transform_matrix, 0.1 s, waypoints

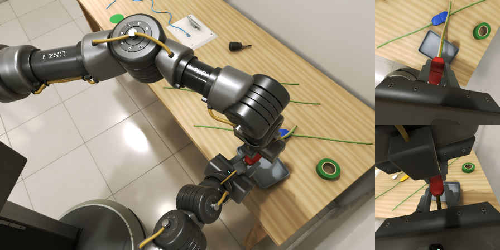R 671 284 137, 50 73 -47, 82 -57 0, 31. L 694 317 145, 15 21 -97, 82 -57 0, 31. Camera 615 -1 782, -16 49 -85, 98 18 -9
right matrix: 0.269 0.824 0.499 0.671 0.387 -0.567 0.727 0.284 0.882 -0.003 -0.471 0.137; gripper: 0.031
left matrix: 0.552 0.821 0.146 0.694 0.794 -0.571 0.211 0.317 0.256 0.000 -0.967 0.145; gripper: 0.031

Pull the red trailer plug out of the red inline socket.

right matrix: 0.262 0.825 0.500 0.665 0.386 -0.565 0.729 0.276 0.884 0.002 -0.467 0.138; gripper: 0.000
left matrix: 0.551 0.821 0.148 0.695 0.794 -0.571 0.208 0.317 0.255 0.003 -0.967 0.145; gripper: 0.000
